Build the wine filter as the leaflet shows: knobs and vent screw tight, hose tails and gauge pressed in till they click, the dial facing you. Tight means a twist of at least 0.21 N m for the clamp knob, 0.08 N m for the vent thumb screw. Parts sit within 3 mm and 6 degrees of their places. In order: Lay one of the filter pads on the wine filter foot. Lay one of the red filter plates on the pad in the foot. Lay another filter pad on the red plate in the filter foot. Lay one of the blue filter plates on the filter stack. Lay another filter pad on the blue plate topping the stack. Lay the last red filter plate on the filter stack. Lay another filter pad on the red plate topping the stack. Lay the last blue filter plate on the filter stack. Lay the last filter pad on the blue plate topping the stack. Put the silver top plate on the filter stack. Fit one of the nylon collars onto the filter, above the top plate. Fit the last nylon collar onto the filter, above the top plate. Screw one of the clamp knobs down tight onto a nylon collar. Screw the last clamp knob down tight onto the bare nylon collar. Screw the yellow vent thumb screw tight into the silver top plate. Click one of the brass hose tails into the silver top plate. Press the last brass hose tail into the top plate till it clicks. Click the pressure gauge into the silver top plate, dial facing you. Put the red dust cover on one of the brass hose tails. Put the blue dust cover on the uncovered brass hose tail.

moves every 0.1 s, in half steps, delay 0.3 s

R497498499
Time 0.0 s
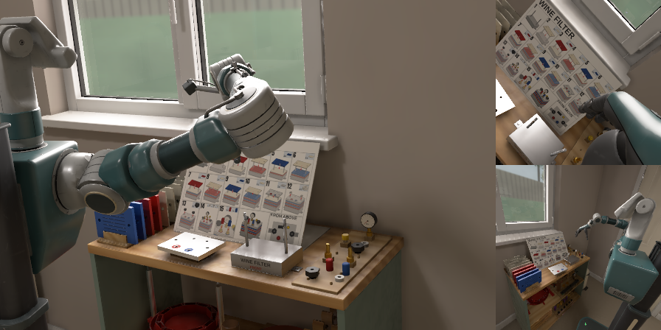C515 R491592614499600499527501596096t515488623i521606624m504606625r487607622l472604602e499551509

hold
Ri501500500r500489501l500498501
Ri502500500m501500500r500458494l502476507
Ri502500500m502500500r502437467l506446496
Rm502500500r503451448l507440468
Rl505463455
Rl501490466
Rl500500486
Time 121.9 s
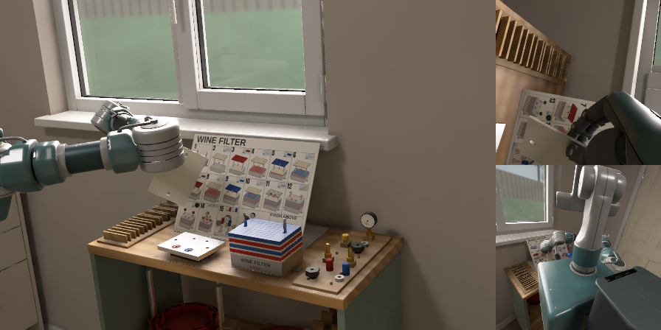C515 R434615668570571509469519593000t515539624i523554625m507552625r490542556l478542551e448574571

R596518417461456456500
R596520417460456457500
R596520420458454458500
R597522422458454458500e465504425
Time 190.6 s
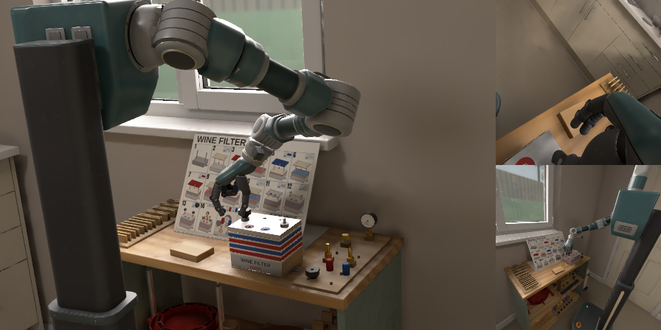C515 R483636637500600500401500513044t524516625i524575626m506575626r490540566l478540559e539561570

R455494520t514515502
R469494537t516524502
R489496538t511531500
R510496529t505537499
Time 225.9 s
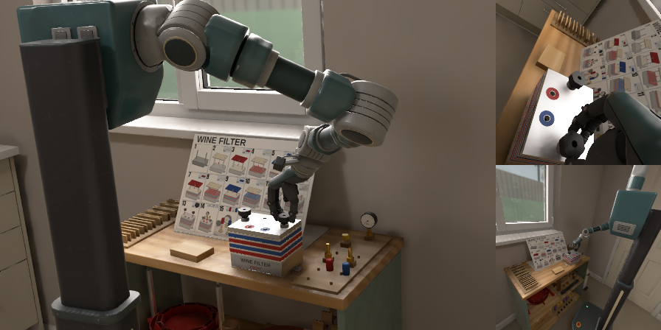C515 R513638624499600499434500575022t511525624i524563625m505559624r490543556l478542551e548557536

R496498498500530500500t513522493
R496498498500526500500
R494498499502520499500t514524493i497485495m500494498
R494498499502514499500t515528491i497483494m500492497
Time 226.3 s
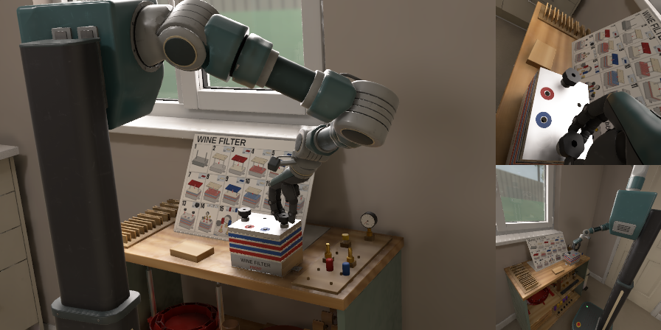C515 R513638624499600499445500583022t512525624i524564625m506560624r490543556l478542551e548557534

R494498499500512500500t515531488i497481493m500491496
R497498499500498500500
Rt516531488
R494498499i495480492
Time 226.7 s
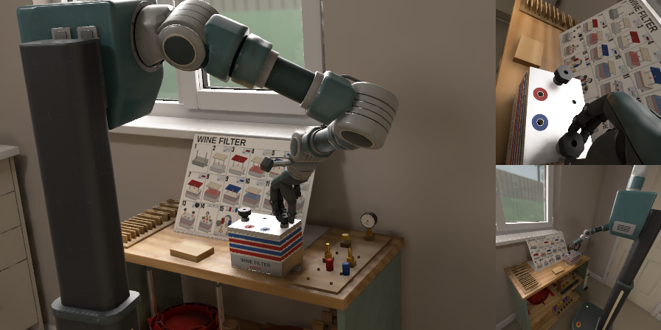C515 R513638624499600500455500589022t512525624i524564625m506560624r490543556l478542551e548557532

hold
hold
Rt510519495i498487496m500495498
R494496499t502503500i501498500m500499500
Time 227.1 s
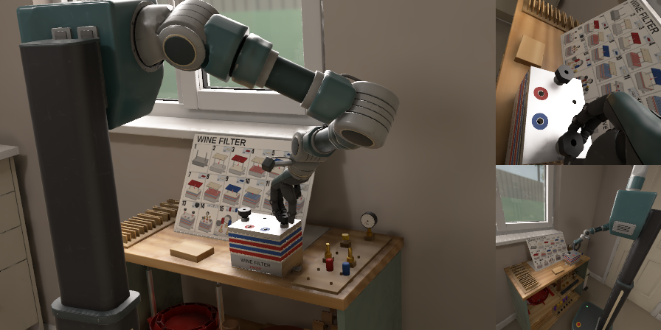C515 R513638624499600500453500588022t513525624i524564625m506559624r490543556l478542551e548557533

Rt500499500i501501500m500501500
R496494498t500499500i500502500m500502500
Rt501499500i500502500m500502500
R496492498t501499500i500502500m500502500
R497478499t502495499i500506499m500510500r500499502l500499502
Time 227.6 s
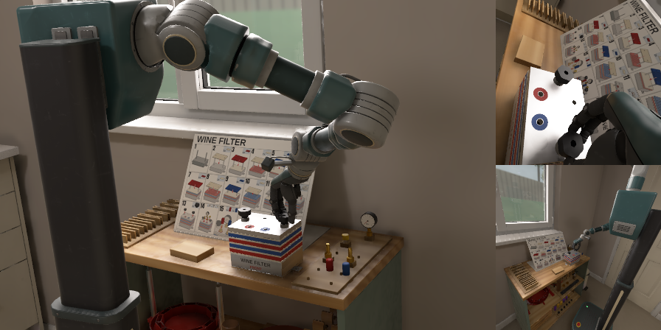C515 R513638624499600500453500588025t512523624i525565626m506560624r490543556l478542551e548557532

R504464502500504500500t503493499i500508499m500514500r500499503l500499503
R525478512500526500500t502496500i499506500m500510501r500498507l501498506
R547502524500548500500t501500501
R566522535500562500500r500500503l500500503
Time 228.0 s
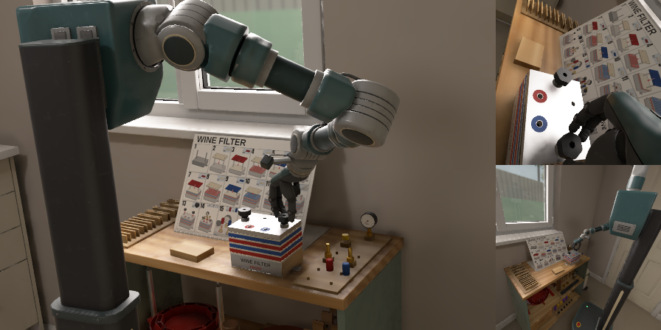C515 R513635624499600500454500589031t513520624i524569625m506565624r490542556l478541551e548556532

R577530545499570498500t500502500r500500502l500500502
R581538547499572498500r500500502
R581544547499572498500r500500502
R577548545501572497500r500500502l501500501
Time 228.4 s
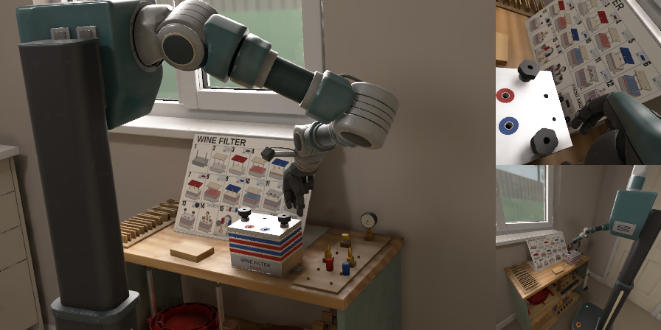C515 R522634629499600500482500598043t515517625i523575625m506575625r490541563l478540557e547558531

R574548543501572497500
R562546533501564497500
R548540526499552498500
R529536515499532498500
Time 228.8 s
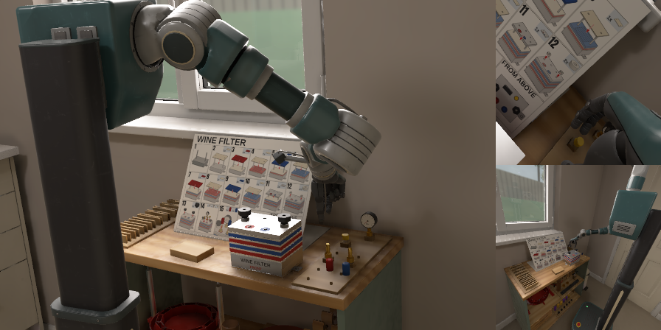C515 R540644640499600499533501594041t515518624i523575625m506575625r490541565l479539559e538572538

R512530507
R500518500501502497500
hold
hold
